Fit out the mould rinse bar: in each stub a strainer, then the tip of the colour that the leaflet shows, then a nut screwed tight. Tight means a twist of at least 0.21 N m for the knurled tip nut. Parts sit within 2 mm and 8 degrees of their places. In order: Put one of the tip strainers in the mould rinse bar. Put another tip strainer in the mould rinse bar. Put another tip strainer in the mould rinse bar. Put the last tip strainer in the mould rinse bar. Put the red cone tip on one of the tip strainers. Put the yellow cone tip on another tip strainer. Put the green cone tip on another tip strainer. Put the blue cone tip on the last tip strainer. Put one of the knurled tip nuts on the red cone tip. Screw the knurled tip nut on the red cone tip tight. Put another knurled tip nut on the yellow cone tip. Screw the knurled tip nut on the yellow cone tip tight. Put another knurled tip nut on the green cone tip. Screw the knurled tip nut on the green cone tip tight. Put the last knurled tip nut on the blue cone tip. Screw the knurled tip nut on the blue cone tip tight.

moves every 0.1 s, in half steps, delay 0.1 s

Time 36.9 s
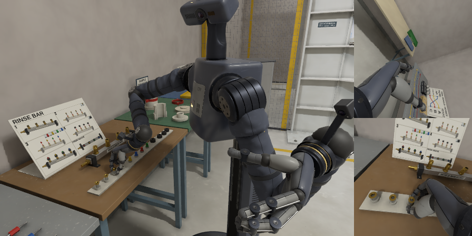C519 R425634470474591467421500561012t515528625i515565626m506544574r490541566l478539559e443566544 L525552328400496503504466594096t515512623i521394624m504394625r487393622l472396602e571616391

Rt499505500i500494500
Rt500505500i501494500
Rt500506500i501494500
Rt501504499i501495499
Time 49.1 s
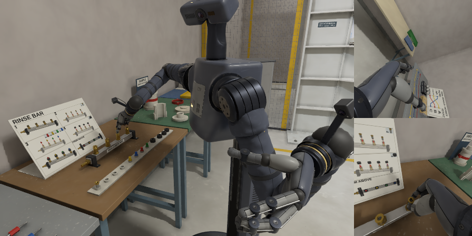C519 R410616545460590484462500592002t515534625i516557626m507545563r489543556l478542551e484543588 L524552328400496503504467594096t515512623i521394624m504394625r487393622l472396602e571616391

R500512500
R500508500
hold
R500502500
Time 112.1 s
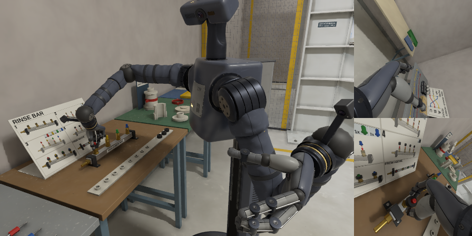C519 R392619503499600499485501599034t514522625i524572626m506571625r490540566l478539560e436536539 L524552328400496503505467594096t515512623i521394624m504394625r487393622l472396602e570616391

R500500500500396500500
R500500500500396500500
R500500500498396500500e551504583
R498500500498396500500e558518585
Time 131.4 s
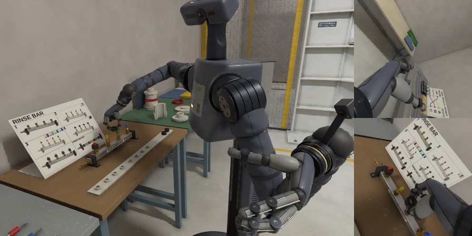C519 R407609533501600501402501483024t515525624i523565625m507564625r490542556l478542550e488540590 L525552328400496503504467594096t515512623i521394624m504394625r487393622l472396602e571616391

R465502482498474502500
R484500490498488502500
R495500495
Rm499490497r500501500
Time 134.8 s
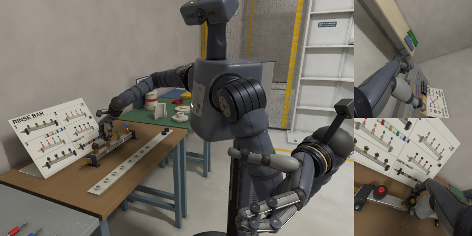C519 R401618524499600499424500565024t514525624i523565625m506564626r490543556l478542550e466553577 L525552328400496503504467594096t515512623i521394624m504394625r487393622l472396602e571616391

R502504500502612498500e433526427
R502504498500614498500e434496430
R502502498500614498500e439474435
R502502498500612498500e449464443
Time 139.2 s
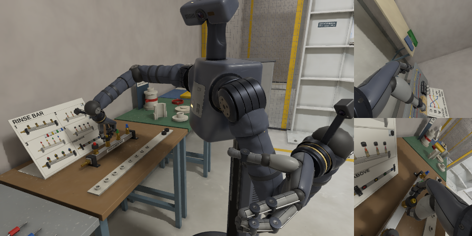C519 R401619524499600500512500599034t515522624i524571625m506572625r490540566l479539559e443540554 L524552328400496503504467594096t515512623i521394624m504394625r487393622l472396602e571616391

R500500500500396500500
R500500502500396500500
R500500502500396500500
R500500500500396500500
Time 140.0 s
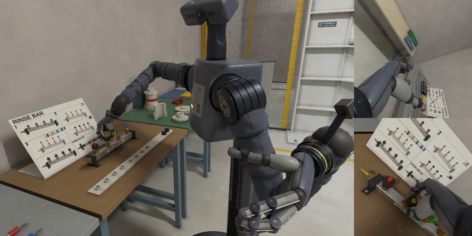C519 R401619523501600500401501514034t515522624i524571625m506572625r490540566l479539559e467538579 L525552328400496503505467594096t515512623i521394624m504394625r487393622l472396602e571616390

R500500502498424502500
R498500502498434500500
R496498501498460500500
R496498501498484502500
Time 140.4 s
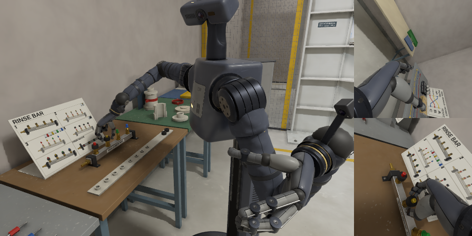C519 R401619523500600500408500462034t515522624i524571625m506572625r490540566l479539559e476539585 L525552328400496503505467594096t515512623i521394624m504394625r487393622l472396602e571616391

hold
hold
R500500502500504500500t500503500i499497500m500496500
R500500502500508500500t500505500i499495500m500495500
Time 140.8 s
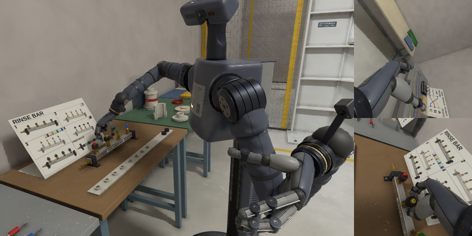C519 R401618523500600499409499459034t515522624i524571625m506572625r490540566l479539559e476539585 L525552328400496503504467594096t515512623i521394624m504394625r487393622l472396602e571616391

R500500500500510500500t500505500i500495500m500494500
R500500500500508500500t500499500i500495500m500494500
R498500498500508500500i501500500m500497500
R500502498500512500500t501510498i499497499m500497498r500500499
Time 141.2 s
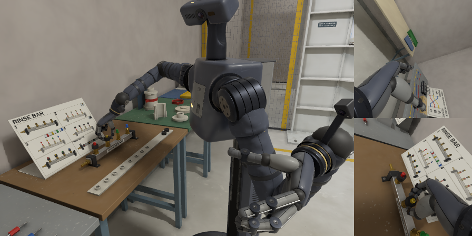C519 R401618524500600499406499465028t515523625i524566626m507566626r490540566l479539559e476539585 L525552328400496503504467594096t515512623i521394624m504394625r487393622l472396602e571616391

R502502500500528498500t502520495i499493498m499494497r500500497l500500497
R502500500500550498500t503525493i498491497m499491496
R500500500500578500500t503522494i499490497m499490496r500500497l501500497e467510482 Le498500500
R498500500500600502500m500489496r500500497l501501498
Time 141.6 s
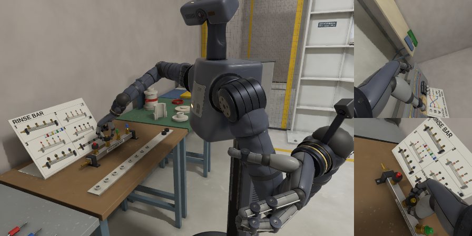C519 R401619524501600499400501491024t514527624i524566625m506566625r490540563l479539557e474539584 L525552328400496503504467594096t515512623i521394624m504394625r487393622l472396602e571616391

R498500500500610500500t503519495m500490497r500500497l501501498
R498498500502612500500t504521494i498490497m500490496r500500497l500500498
R498500500502612500500r500500497l500500498e418506430
R500500500502612500500l500500498e423502425
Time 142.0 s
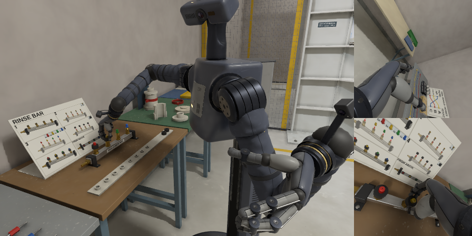C519 R401619524499600499424500565024t514526624i524565625m506565625r491540560l479540554e461541575 L525552328400496503504467594096t515512623i521394624m504394625r487393622l472396602e570616390

R500498500500612498500r500501498l500501498
R500498500500614498500
R500500500500614498500e457516439
R500500500500612498500r499501499l500501499e462500444 Le502500500
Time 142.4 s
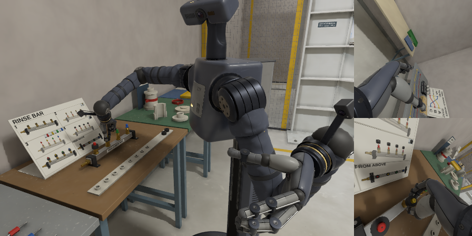C519 R401619524498600500496500600024t514526624i524565625m506565625r491541557l479541552e448543561 L524552328400496503504467594096t515512623i521394624m504394625r487393622l472396602e570616391

R500500500500612498500e468482450
R500498500500612500500e478486462
R500498500500614500500r500502499
R500498500500614500500
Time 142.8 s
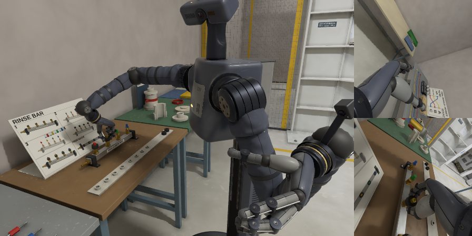C519 R401619523499600501570500571024t514526624i524565625m506565625r490541557l478542551e441542550 L524552327400496503504466594096t515512623i521394624m504394625r487393622l472396602e571616391

R500498500498612500500
R500500500498610502500e510514519
R500500500500612502500
R500498498500612500500
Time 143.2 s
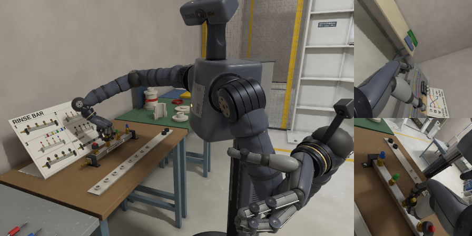C519 R401619523500600501600500497024t514526624i524565625m506565625r490543556l478542551e441546551 L524552328400496503504467594096t515512623i521394624m504394625r487393622l472396602e571616390

R500500500498612500500
R500500500498612502500
R500498500500612502500
R500500500500612502500
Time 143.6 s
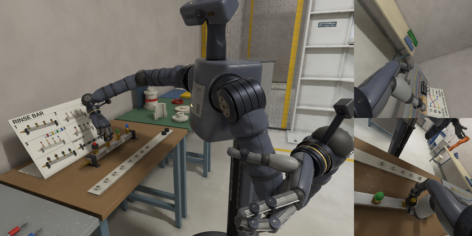C519 R401619523501600501566500425024t514526624i524565625m506565625r490543556l478542551e449548562 L524552328400496503505467594096t515512623i521394624m504394625r487393622l472396602e571616390

R500500500500612502500
R500498498500604502500
R500498498498566502500
hold
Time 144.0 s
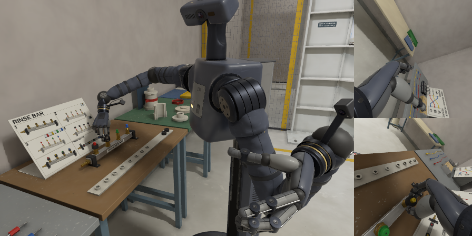C519 R401619523502600500495500400024t514526624i524565625m506565625r490543556l478542551e464546577 L525552328400496503505467594096t515512623i521394624m504394625r487393622l472396602e571616390

hold
hold
R500498498500496502500t503517496i498492498m500493498
R500498498500492502500t501506499i499497499m500498499
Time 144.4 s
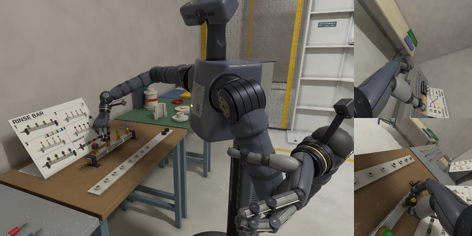C519 R401619523501600500491500400024t514526624i524565625m506565625r490543556l478542551e466545579 L524552328400496503504467594096t515512623i521394624m504394625r487393622l472396602e571616390

R500500498500478500500t500499500i500501500m500501500
R500500498500460500500t500498500i500502500m500502500
R500500498502432500500t500497500i500503500m500503500
R500500500502408500500i500503500m500503500e435508442
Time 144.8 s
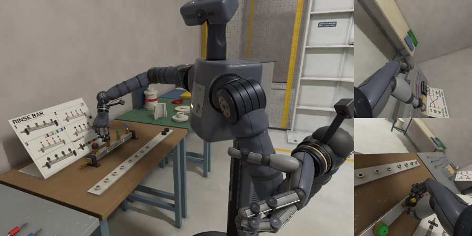C519 R401619523501600500513499401029t515523625i524567625m506567625r490543556l478542551e463546577 L525552328400496503504467594096t515512623i521394624m504394625r487393622l472396602e571616390

R500500500500396498500t499498500
R500500500500394498500t500499500i500502500m500502500r500499502l500499502
R500500500500394500500t500500499m500502500r500499504l500499503
R502498500502394500500t501501500r500497505l501498506
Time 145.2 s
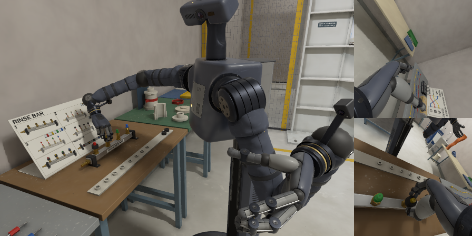C519 R401619523500600500577500436034t514521625i524570625m506570625r490542557l478541552e450548563 L524552328400496503504467594096t515512623i521394624m504394625r487393622l472396602e571616390

R502500502502394500500i500501500r500499506l500499504e458492441
R500500502502394498500l500500503
R500500502502394498500r500501503l500500502
R500500500502394500500r500500502
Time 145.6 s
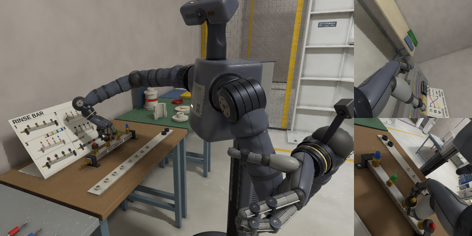C519 R401619523500600500600500508034t515522625i524571625m506571625r490541564l478540557e442547552 L524552328400496503504467594096t515512623i521394624m504394625r487393622l472396602e571616391

R500500502502394500500
R500498502502394500500r500499501l500500501
R500498502502394500500e504474511
R500500500500394500500r500500501
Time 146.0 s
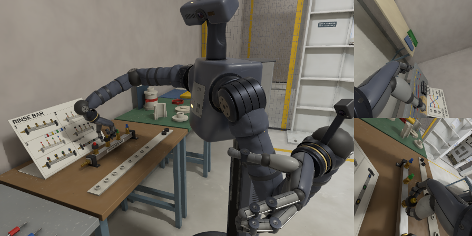C519 R401619524499600501565500576034t515522625i524571625m506571625r490540566l478540559e441544550 L524552328400496503504467594096t515512623i521394624m504394625r487393622l472396602e571616391

R500500500500396500500l501499501
R500500502500396500500
R500500502500396500500
R500500500500396500500
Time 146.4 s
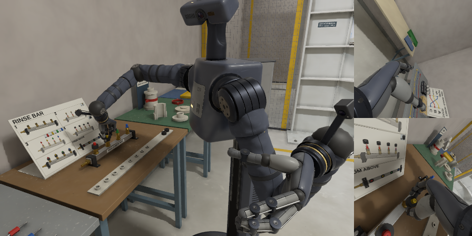C519 R401619524499600500493500600034t515522625i524571625m506571625r490540566l479539560e444539556 L524552328400496503504467594096t515512623i521394624m504394625r487393622l472396602e571616390

R500498500500396500500e550484561
R500500500500396500500
R500500500500396500500
R500500500500396500500
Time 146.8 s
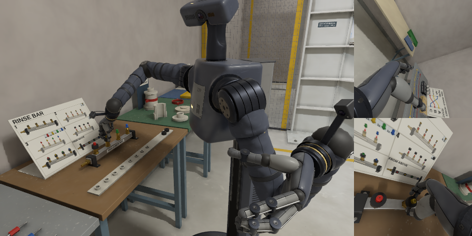C519 R401619523500600500425500566034t515522625i524571625m506571625r490540566l479539560e454537569 L524552328400496503504467594096t515512623i521394624m504394625r487393622l472396602e571616390

R500500502498394500500
R500500502498398500500
R500500502498410502500
R498500502498424502500
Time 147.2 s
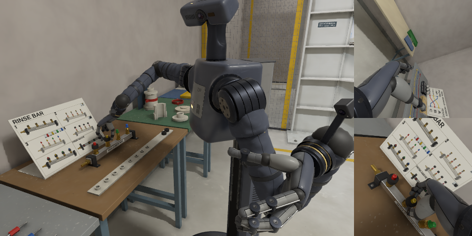C519 R401619523501600500400501497034t515522625i524571625m506571625r490540566l479539560e470538582 L525552328400496503505467594096t515512623i521394624m504394625r487393622l472396602e571616390

R498500502498436500500
R496498501498460500500
R498498502498484502500
hold
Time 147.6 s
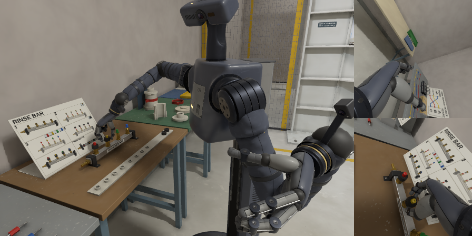C519 R401619523500600499409500459034t515522625i524571625m506571625r490540566l479539560e476539585 L524552328400496503504467594096t515512623i521394624m504394625r487393622l472396602e571616390

R500500500500500500500
Rt500504500i500497500m500497500
R500500500500504500500t500506500i500496500m500495500
R500500502500506500500t500503500i500496500m500495500
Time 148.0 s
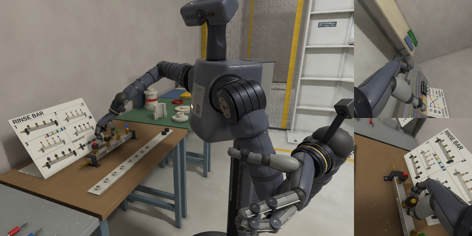C519 R401619523500600499409500459031t515523625i524570625m506570625r490540566l479539560e476539585 L525552328400496503504467594096t515512623i521394624m504394625r487393622l472396602e571616390

R500500500500508500500t500500499i500496500m500495500
R498500500500508500500i500496500m500495500
R498500500500508500500i500495500m500499500
R500500500500510500500t500504500i500499500m500498499
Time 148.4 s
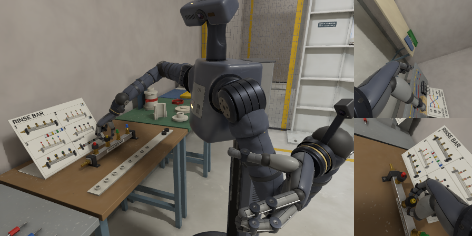C519 R401619523500600499407500464027t515523624i524565625m506565626r490540566l479539560e476539585 L524552328400496503504467594096t515512623i521394624m504394625r487393622l472396602e571616390

R502502500500526500500t501513498i499497499m500495498r500500498l500500498
R502502500500548498500t502518496i499495498m500493497r500500497
R500500500500576500500t502516496i499494498r500500497l501500497e469510483 Le500500502
R500500500500598500500t502516496i499492498m500492497r500500497
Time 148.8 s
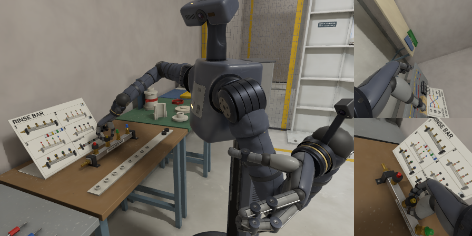C519 R401619524501600499401500489024t515526624i524565625m506565625r490540564l479539558e474539584 L525552328400496503504467594096t515512623i521394624m504394625r487393622l472396602e571616390

R500500500500610500500t502518495i498491497m500491496r500500497l501501497
R498500500502612500500t503520494i498490497m500490496r500500497
R500500500502612500500i498491497r500500497l500500498
R500500500502612500500r500500497l500500498e423506425
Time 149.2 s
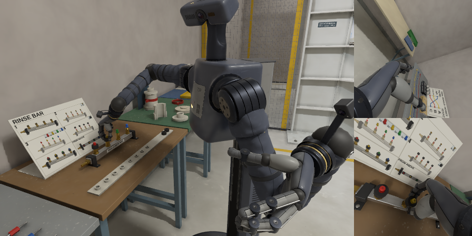C519 R401619524499600499422500563024t514525624i524564625m506564625r490540560l479540555e461541575 L525552328400496503504467594096t515512623i521394624m504394625r487393622l472396602e571616390

R500500500500614498500m499490496l500500498
R500498500500614498500
R500498498500612498500r499501498l500501499
R500500498500612498500e460502442
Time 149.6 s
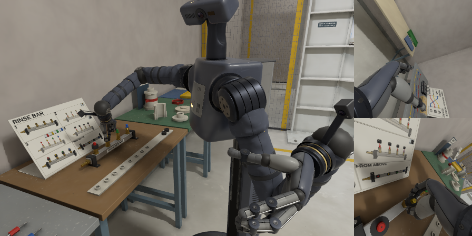C519 R401619524498600500494500600024t514526624i524564625m506564625r491540558l479540553e448544561 L524552328400496503504467594096t515512623i521394624m504394625r487393622l472396602e571616391

R500500498500612498500e467482447
R500498498500612500500r500502499l500501499e471484454
R500498498500612500500
R500498500498612500500
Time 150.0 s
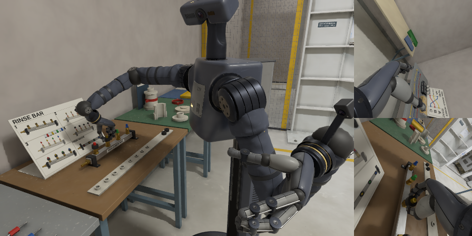C519 R401619524499600501569500573023t515526624i524565625m506564625r490542556l478541551e441542550 L524552328400496503504466594096t515512623i521394624m504394625r487393622l472396602e571616391

R500500500498612500500
R500500500500612500500
R500498498500612502500
R500500498500612502500t502517496i499491498m500492497e527504545
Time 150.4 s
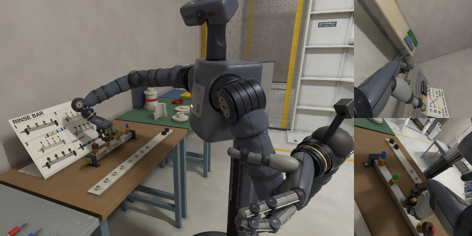C519 R401619523500600501600500499023t515526624i524565625m506564625r490543556l478542551e441547550 L524552328400496503504467594096t515512623i521394624m504394625r487393622l472396602e571616390

R500500500500612500500t501515496i499492498m500493497
R500500500500610500500m500493498
R500500500500610502500t502517495m500492497
R500500500500612502500t502519495i498491497m500491497
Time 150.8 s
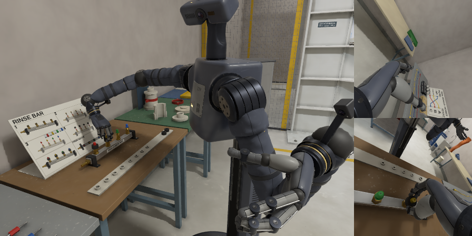C519 R401619523501600501568500426024t515526624i524565625m506564625r490543556l478542551e448547561 L524552328400496503505467594096t515512623i521394624m504394625r487393622l472396602e571616391

R500500500500612502500t502517495m500492497
R500500500498606502500t502519494m500491496
R500498500498570502500t502520494i498490497
hold
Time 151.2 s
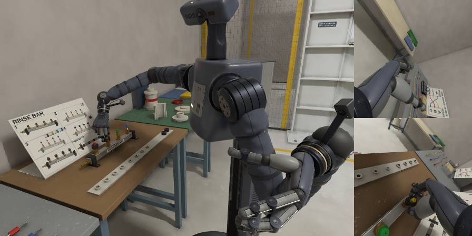C519 R401619523501600500496500400024t515526624i524565625m506564625r490543556l478542551e464546577 L525552328400496503505467594096t515512623i521394624m504394625r487393622l472396602e571616391

R498500498500504500500t502517495i499491497m500491497
Rt502514497i499493498m500493498
R500498498t502515496
Rt501513497i499494499m500494498
R500500500500496500500t501505499i500498499m500498499
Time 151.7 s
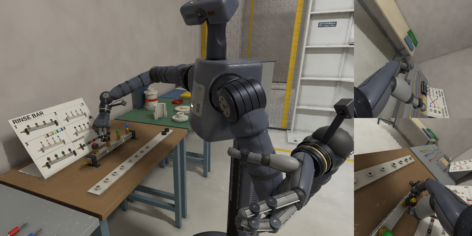C519 R401619523501600499491500400024t515525624i524564625m506564625r490543556l478542551e466545579 L525552328400496503504467594096t515512623i521394624m504394625r487393622l472396602e571616391

R500500500500492500500t500499500i500501500m500501500
R500500500500480500500t500498500i500502500m500502500
R500500500500464500500t500497500i500503500m500503500
R500500498502436500500i500503500m500503500
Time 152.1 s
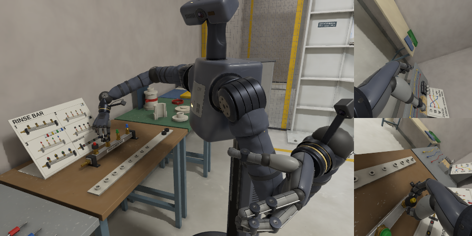C519 R401619523501600499498499400028t516523624i524566625m506566625r490543556l478542551e465546578 L525552328400496503504467594096t515512623i521394624m504394625r487393622l472396602e571616391

R500500500502410500500
R500500498500396500500t499500500m500503500r500499502l500499501
R500500498500394498500i500502500m500503500r500499504l500499503
R502500500502394498500t500501500r500499503l500499503
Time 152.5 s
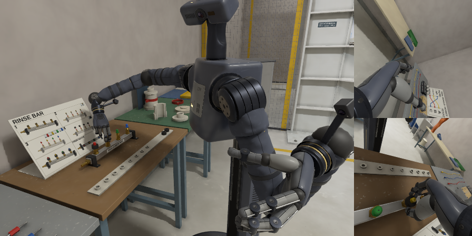C519 R401619523500600500554500416033t515521624i524569625m506569625r490542557l478541551e454548568 L524552328400496503504467594096t515512623i521394624m504394625r487393622l472396602e571616391

R502500500502394498500t500501500r500499506l501499506e450492431
R502500500502394500500
R500498502502394500500r500499505l501499504
R500498502502394498500r500500502
